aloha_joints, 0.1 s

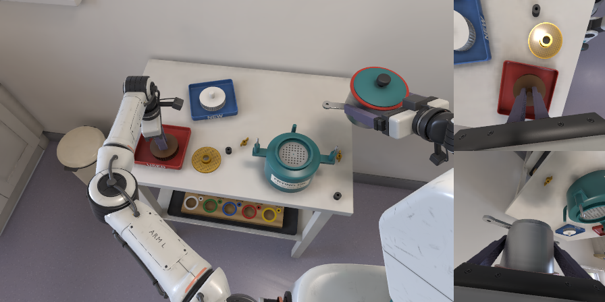R joints 129 33 -126 115 -126 35 -99, 585 -50 233, 73 38 -57, -46 89 1, 114. L joints 98 56 -111 54 -78 81 -78, 534 525 43, 0 0 -100, -97 -26 0, 17. Torso joints 354. Base. Camera 49 233 890, 48 9 -87, 10 -99 -5
[1.704, 0.975, -1.940, 0.948, -1.358, 1.405, -1.368, 0.13, 2.255, 0.574, -2.207, 2.002, -2.193, 0.617, -1.723, 0.89, 0.354, 0.000, 0.000, 0.000]

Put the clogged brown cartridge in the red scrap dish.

[1.701, 0.976, -1.940, 0.951, -1.358, 1.401, -1.366, 0.00, 2.256, 0.575, -2.205, 2.004, -2.196, 0.619, -1.721, 0.82, 0.354, 0.000, 0.000, 0.000]
